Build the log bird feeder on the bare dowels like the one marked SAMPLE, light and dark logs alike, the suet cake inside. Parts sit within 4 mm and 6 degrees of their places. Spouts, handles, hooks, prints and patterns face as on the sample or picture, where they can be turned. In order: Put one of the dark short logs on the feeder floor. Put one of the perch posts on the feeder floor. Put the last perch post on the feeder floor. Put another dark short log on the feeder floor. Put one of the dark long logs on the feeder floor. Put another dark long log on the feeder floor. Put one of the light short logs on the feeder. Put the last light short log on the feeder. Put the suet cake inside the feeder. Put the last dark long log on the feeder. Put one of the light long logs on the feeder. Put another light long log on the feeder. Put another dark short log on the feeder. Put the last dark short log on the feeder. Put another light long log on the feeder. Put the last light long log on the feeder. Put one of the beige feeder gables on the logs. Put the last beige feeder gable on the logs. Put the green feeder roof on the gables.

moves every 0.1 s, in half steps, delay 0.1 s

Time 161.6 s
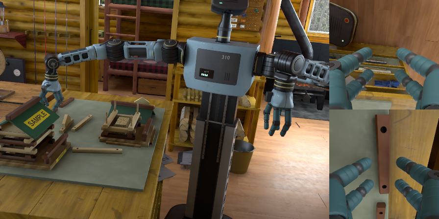C520 R370645632493600501401493509032t518476631i519524631m481524631r481476631e444574656 L597599499500600500502500400032t519524631i519476631m481476631r481524631e656563546

R503536500
R503520503
hold
hold
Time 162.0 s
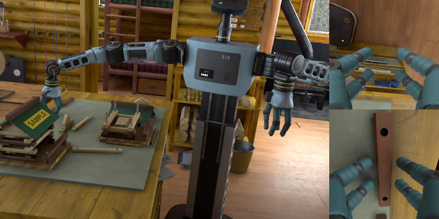C520 R370651632493600501401492509032t518476631i519524631m481524631r481476631e444576654 L597599499500600500502500400032t519524631i519476631m481476631r481524631e656563546

R503502500
hold
Rt500499500
Rt500506500i500493499m500495500r500505500
Rt500503500i500495499m500497500r500503500
R501502502t500509498i500486496m500488497r500513497
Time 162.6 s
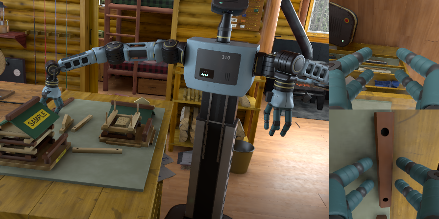C520 R370651632493600501401493509026t518479631i519521631m481521631r481479631e444576654 L597599499500600500502500400032t519524631i519476631m481476631r481524631e656563546

Rt500515495i500478492m500479492r500521492
Rt500516494i500477490m500477491r500523490
R501500502i500480491m500481492r500520491
hold
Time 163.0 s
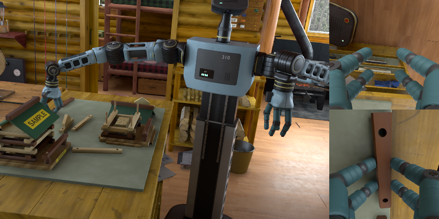C520 R370651632493600501401492509015t518483630i519515629m481516629r481484629e444576654 L597599499500600500502500400032t519524631i519476631m481476631r481524631e656563546

R501492502
R503480500500502500500
R514460499500506500500
R532442495500514500500
R559430490500526500500
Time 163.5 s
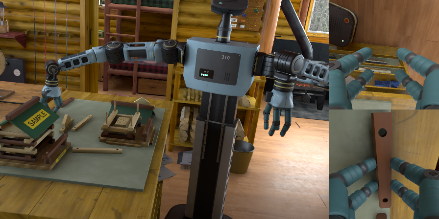C520 R370648631493600501401493511015t518483630i519515629m481516629r481484629e445573658 L596599499500600500502500400032t519524631i519476631m481476631r481524631e656563546

R583428484500536500500
R600432480500544500500
R607438476500550500500
R612444475499552498500e528470565
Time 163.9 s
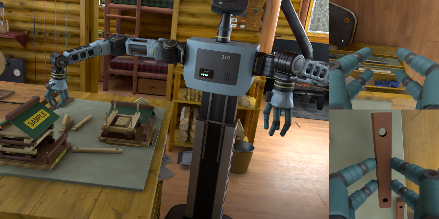C520 R382638629492600503405492529015t518483630i519515629m481516629r481484629e448565672 L597599500500600500502500400032t519524631i519476631m481476631r481524631e656563546

R612448475499552498500e526476554
R612450475499552498500e525482547
R613452477500550497500e523486541
R613454477500550497500
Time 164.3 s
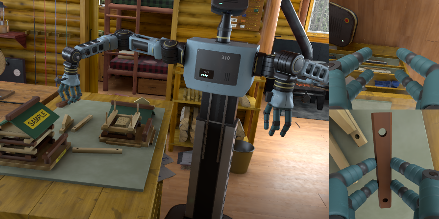C520 R401629624493600504418492557015t518483630i519515629m481516629r481484629e453561681 L597599499500600500502500400032t519524631i519476631m481476631r481524631e655563546

R612454475500552497500
R612458475499552498500
R610460477499552498500
R610462477499552498500
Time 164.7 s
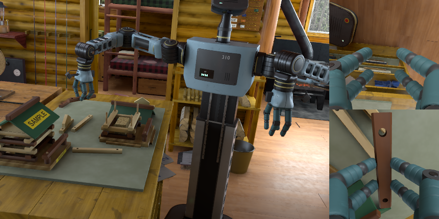C520 R416623620494600506434492575015t518483630i519515629m481516629r481484629e456559685 L597599499500600500502500400032t519524631i519476631m481476631r481524631e656563546

R610462477500552497500
R612464475500552497500
R612466475500552497500e496508495
R612468475500552497500
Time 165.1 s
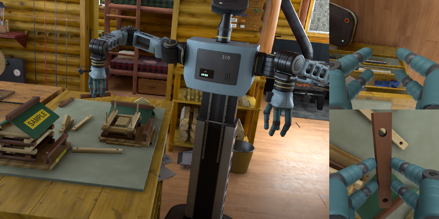C520 R433617616496600507457492590015t518483630i519515629m481516629r481484629e457558686 L597599499500600500502500400032t519524631i519476631m481476631r481524631e656563546

R610470477500550497500
R610474477502550499500
R610480477500550500500
R606490478499550498500
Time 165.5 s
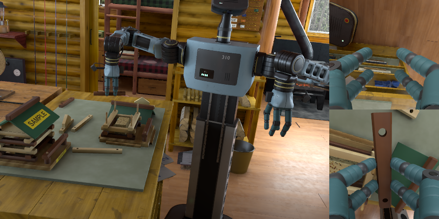C520 R452612611498600508486492599015t518483630i519515629m481516629r481484629e455560684 L597599499500600500502500400032t519524631i519476631m481476631r481524631e656563546

R596502481499546498500
R573516484500534497500
R546526490500522497500
R525522495
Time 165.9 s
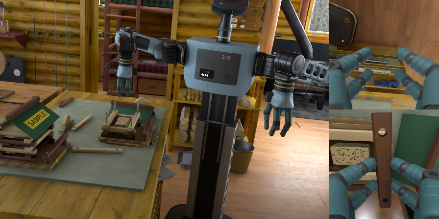C520 R464614608500600508507492599015t518483630i519515629m481516629r481484629e452560680 L597599499500600500502500400032t519524631i519476631m481476631r481524631e656563546

hold
hold
hold
R503500503
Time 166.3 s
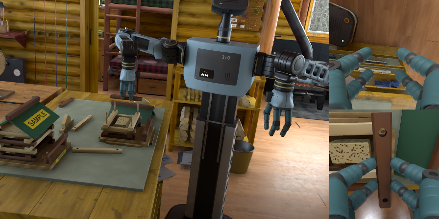C520 R466616608501600507509492599015t518483630i519515629m481516629r481484629e452561680 L597599499500600500502500400032t519524631i519476631m481476631r481524631e656563546

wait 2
R501504502
R503508503497502500500
R503512503496502501500
R503514503496502501500
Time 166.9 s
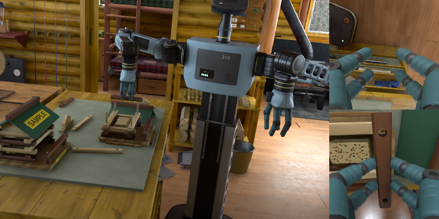C520 R466617608501600506510494599015t518483630i519515629m481516629r481484629e453560680 L597599499500600500502500400032t519524631i519476631m481476631r481524631e656563546

R503514503496502501500
R501514504
R500514503
R500514503
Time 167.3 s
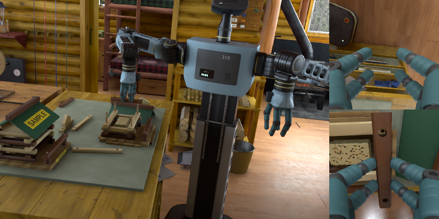C520 R466619609501600505511495599015t518483630i519515629m481516629r481484629e453560681 L597599499500600500502500400032t519524631i519476631m481476631r481524631e656563546

R501510502
R501506502
hold
hold
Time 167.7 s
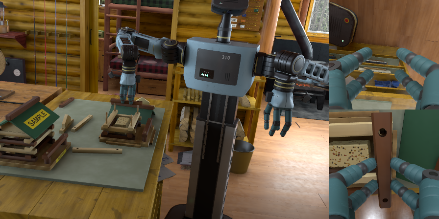C520 R466621608500600505511495599015t518483630i519515629m481516629r481484629e453560681 L597599499500600500502500400032t519524631i519476631m481476631r481524631e656563546

hold
hold
hold
R500500503
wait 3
R501514502
R501530502
R501548502
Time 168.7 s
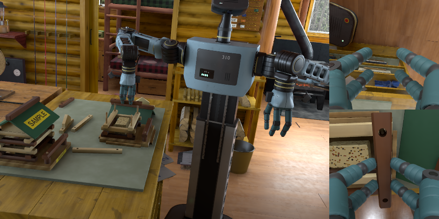C520 R466622609500600505511495599015t518483630i519515629m481516629r481484629e453560681 L597599499500600500502500400032t519524631i519476631m481476631r481524631e656563546

R501558502
R501550502
R500538503
hold
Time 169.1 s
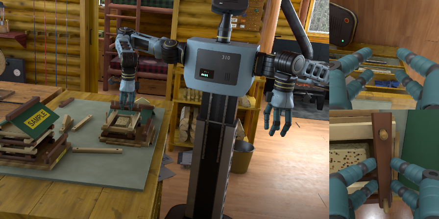C520 R466631608501600505511495599015t518483630i519515629m481516629r481484629e452560680 L597599499500600500502500400032t519524631i519476631m481476631r481524631e656563546

R503510503
hold
hold
hold
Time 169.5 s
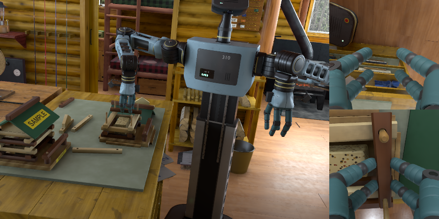C520 R466632609500600505511495599015t518483630i519515629m481516629r481484629e452560680 L597599499500600500502500400032t519524631i519476631m481476631r481524631e656563546

R501502502t500506498i500490496m500491497r500510497
R501498502t500499500i500500501m500499500r500499500
R500484503t500498500i500502500m500502500r500498500
R498466504t500496500i500504500m500504500r500496500
R490434510500506500500e512498521
R478410521500512500500i500505500m500504500r500497500e521496535
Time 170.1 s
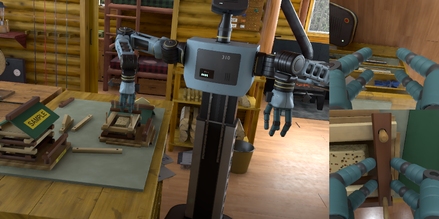C520 R465629609500600505511495599021t518480630i519518630m481518629r481481630e453559681 L597599499500600500502500400032t519524631i519476631m481476631r481524631e656563546

R454408538500526500500t500498501i500505501m500504501r500497501
R430420557500538500500t500498501r500497501
R413444571499546498500t500498501i500503501m500503501r500497501
R404464576499550498500m500502501
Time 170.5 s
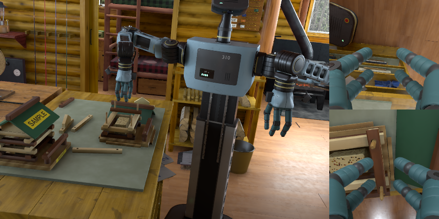C520 R458616614501600504525496597029t518477631i519522630m481522630r481478631e460557690 L597599499500600500502500400032t519524631i519476631m481476631r481524631e656563546

R401482578498552501500t500499500e552490553
R401494578498552501500
R403504580500554503500i500501500r500499500
R403510580501554502500
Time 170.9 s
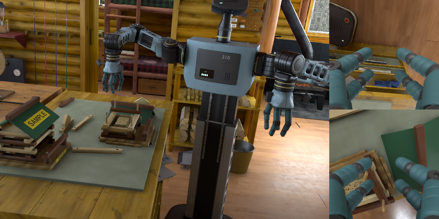C520 R441613628503600502553496585031t518476631i519523631m481524631r481476631e468555698 L597599499500600500502500400032t519524631i519476631m481476631r481524631e656563546

R403516580501554502500
R403520580500552503500
R400524580500552503500e504504505
R400526580501552504500
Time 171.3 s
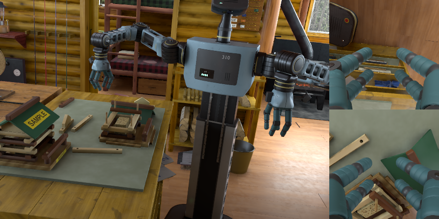C520 R425615640503600501575497566032t518476631i519524631m481524631r481476631e470554700 L597599499500600500502500400032t519524631i519476631m481476631r481524631e656563546

R401530578501554504500
R403534580501554504500
R403536580501554504500
R401538578501552504500
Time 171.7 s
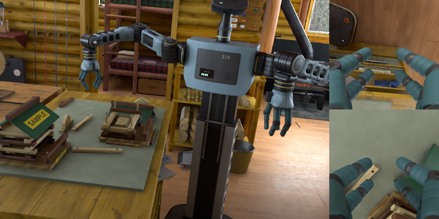C520 R410620652503600500591497542032t518476631i519524631m481524631r481476631e469555698 L597599499500600500502500400032t519524631i519476631m481476631r481524631e656562546

R401542578500552503500e467518473
R401546578501552504500e459526466
R401548578503554503500e454530457
R403552577503554503500e450536448
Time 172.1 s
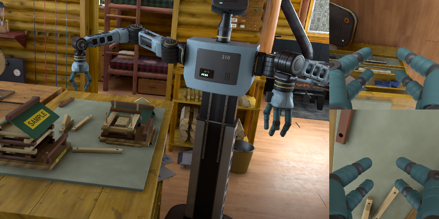C520 R396626663503600499598498518032t518476631i519524631m481524631r481476631e463558694 L597599499500600500502500400032t519524631i519476631m481476631r481524631e656563546

R406558575503552503500
R412562570503548503500
R432558553501536504500
R454548535502524506500
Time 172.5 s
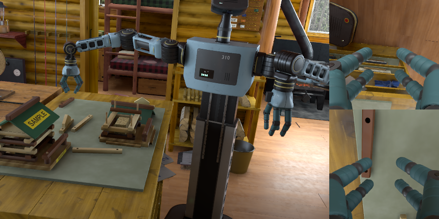C520 R382636674503600499600497490032t518476631i519524631m481524631r481476631e454565683 L597599500500600500502500400032t519524631i519476631m481476631r481524631e656563546

R477530519
hold
hold
hold
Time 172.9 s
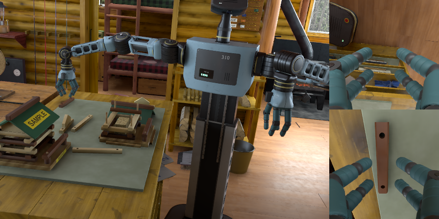C520 R377641678501600499599499483032t518476631i519524631m481524631r481476631e451567679 L597599499500600500502500400032t519524631i519476631m481476631r481524631e656563546

hold
hold
R502510499
R500524497501502502500
R500544497
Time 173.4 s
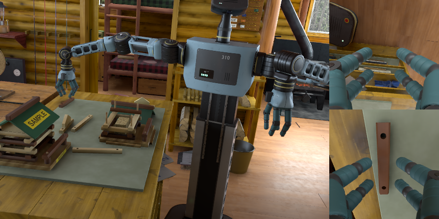C520 R377642678500600499599500483032t518476631i519524631m481524631r481476631e451567678 L597599499500600500502500400032t519524631i519476631m481476631r481524631e656563546

R500554497
R500550500
R501538502
hold
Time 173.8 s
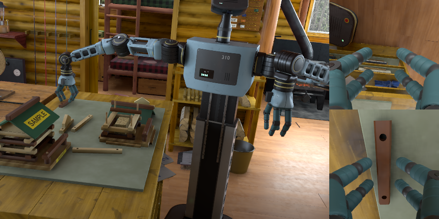C520 R377651677500600500598500482032t518476631i519524631m481524631r481476631e449570674 L597599499500600500502500400032t519524631i519476631m481476631r481524631e656563546

hold
hold
R501502502
Rm500501500
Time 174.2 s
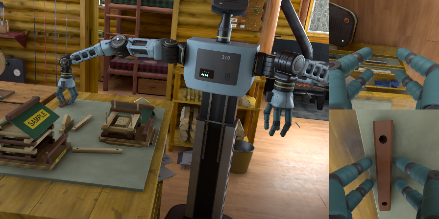C520 R377651677500600500598500482032t518476631i519524631m481524631r481476631e449570674 L597599499500600500502500400032t519524631i519476631m481476631r481524631e656563546

hold
hold
R501504502t500505500i500495500m500495500r500506500
Rt500503500i500497500m500497500r500504500
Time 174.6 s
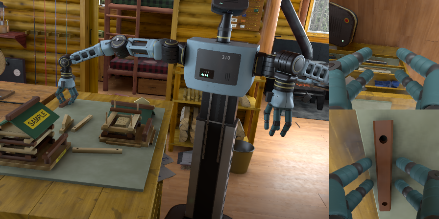C520 R377651677500600500598500482032t518476631i519524631m481524631r481477631e449570673 L597599499500600500502500400032t519524631i519476631m481476631r481524631e656563546

Rt500508498i500487497m500487497r500513497
Rt500508498i500486496m500486496r500513496
Rt500503499i500493498m500494498r500507498
hold
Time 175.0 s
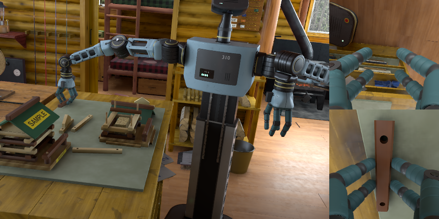C520 R376652677499600500598501482018t518482630i519517629m481516629r481481630e449571673 L597599499500600500502500400032t519524631i519476631m481476631r481524631e656563546

R506492501
R509480498500498497500
R517462486500492497500
R530444470500486500500i500496499m500496499r500505499
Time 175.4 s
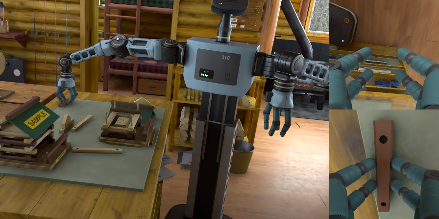C520 R378649676501600500599500484019t518482630i519517629m481517629r481482630e450569675 L596599500500600500502500400032t519524631i519476631m481476631r481524631e656563546

R550436441500472500500t500503499i500494498m500494498r500506498
R568432416500462503500t500506498i500491497m500491497r500509497e544460573
R582436399501454502500t500507498i500490497m500490497r500511497e544468563
R589440391498450501500t500507498i500489497m500489497r500512496
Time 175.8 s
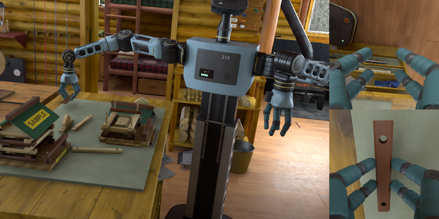C520 R388639663499600501600501503017t518483629i519516629m481516629r481482630e456563686 L597599500500600500502500400032t519524631i519476631m481476631r481524631e656563546

R592446385500448500500t500508498i500488496m500488496r500513496
R594452384499446498500i500486495m500486495r500514495
R598456383499446498500t500509497i500485494m500485494r500515494
R598458383499446498500t500510496i500484493m500484493r500516493e501496502
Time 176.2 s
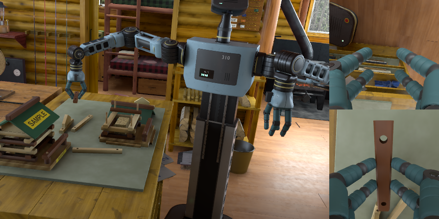C520 R399633647499600501596501528017t518483630i519516630m481515629r481483630e460559691 L597599499500600500502500400032t519524631i519476631m481476631r481524631e655563545

R598458383499446498500t500511496i500483493m500483493r500518493
R598460383499446498500i500482492m500482492r500519492
R598462383499446496500t500512495i500481491m500481491r500520491
R600462382499446496500
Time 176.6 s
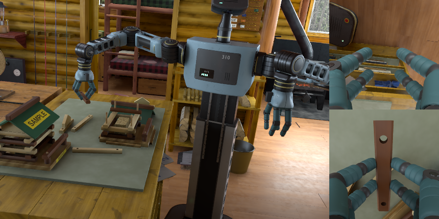C520 R416625626499600501582501557016t518483629i519515629m481515629r481483630e459559690 L597599499500600500502500400032t519524631i519476631m481476631r481524631e656563546

R600464382500446497500
R600466382499446498500
R600466382499446498500
R600468382499446498500
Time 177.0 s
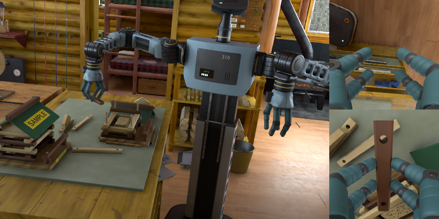C520 R429621610499600501565500576016t518484629i519516629m481515629r481483630e454561682 L597599499500600500502500400032t519524631i519476631m481476631r481524631e656563546

R598468383499446498500
R598470383499446498500
R598472383499446498500
R598476383499446498500
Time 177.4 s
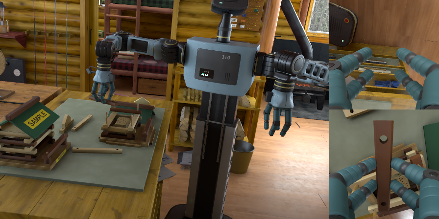C520 R444616591499600500540500592016t518484629i519515629m481515629r481483630e447565667 L597599499500600500502500400032t519524631i519476631m481476631r481524631e656563546

R594482387499448498500
R587490395499452498500e485524375
R569502420499462498500
R548512448500474500500
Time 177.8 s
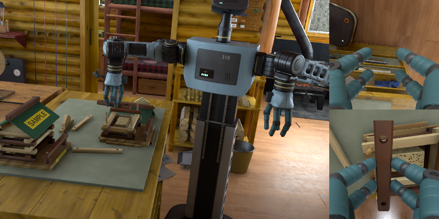C520 R458615573500600501513499599016t518484629i519515629m481515629r481483630e443570649 L597599499500600500502500400032t519524631i519476631m481476631r481524631e656563546

R525514474
R512510490
hold
hold
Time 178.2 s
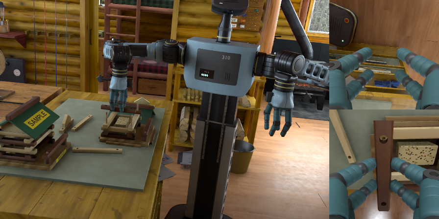C520 R460616570499600501509499600016t518484629i519515629m481515629r481483630e443571644 L597599499500600500502500400032t519524631i519476631m481476631r481524631e656563546

hold
hold
R503502503499500498500
R504506505499498498500
R504510505
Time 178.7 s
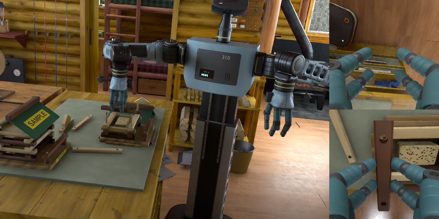C520 R460617570500600500508500600016t518484629i519515629m481515629r481483630e443571645 L597599499500600500502500400032t519524631i519476631m481476631r481524631e656563546

R504512505497496500500
R503512503
R503514503
R503514503
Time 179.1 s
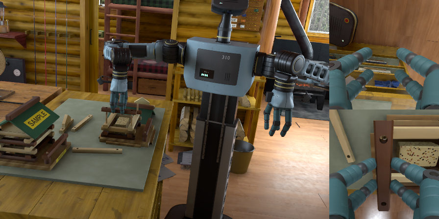C520 R461619570500600499507501600016t518484629i519515629m481515629r481483630e443571645 L597599499500600500502500400032t519524631i519476631m481476631r481524631e656563546

R503514503
R503510503
R501506502
hold
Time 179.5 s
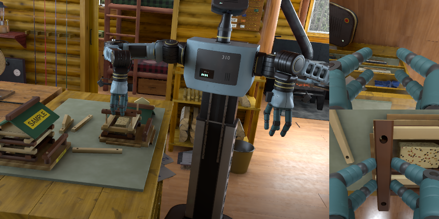C520 R461621571500600499507501600016t518484629i519516629m481515629r481483630e443572646 L597599499500600500502500400032t519524631i519476631m481476631r481524631e656563546

hold
hold
R501514502
R501530502
R501550502
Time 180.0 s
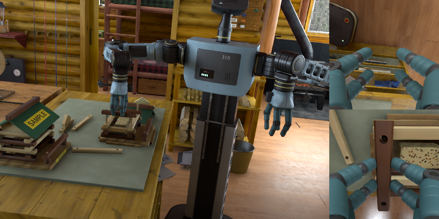C520 R461623571500600499507501600016t518484629i519516630m481515629r481483630e443572646 L597599499500600500502500400032t519524631i519476631m481476631r481524631e656563546

R501558502
R501552502
R501538502
Rt500511496i500480490m500480490r500519492
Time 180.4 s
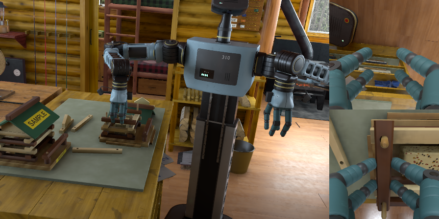C520 R461631571500600499507501600016t518484629i519516629m481515629r481483630e444574646 L597599499500600500502500400032t519524631i519476631m481476631r481524631e656563546

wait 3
R501502502
hold
Rt500509498i500485494m500485494r500515495
R501500502t500503499i500495498m500495498r500505498
R501496502t500499500i500501500m500501500r500499500
R501484502t500497500i500503500m500503500r500497500
